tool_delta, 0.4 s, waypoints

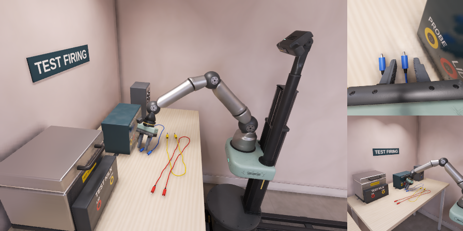R -136 636 893, -22 89 -40, -87 0 49, 35. Base. Camera 658, 2 44 90, 100 -6 0

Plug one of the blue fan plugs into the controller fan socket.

R498499508500500500500
